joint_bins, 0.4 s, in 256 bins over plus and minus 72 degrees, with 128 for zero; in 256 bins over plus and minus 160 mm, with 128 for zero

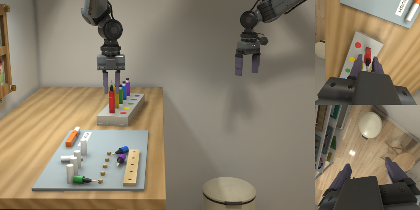R joints -58 12 -4 122 -8 -64 29, 80 -250 140, 0 0 -100, -17 -99 0, 94. L joints 22 52 -64 96 -57 -38 -110, 306 295 119, -1 0 -100, 68 73 0, 29. Torso joints 696. Base. Camera -761 1309 437, 63 -74 -25, -76 -65 0

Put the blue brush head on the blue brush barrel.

128 128 128 128 128 128 128 255 126 134 134 140 121 126 156 78 128 128 128 128
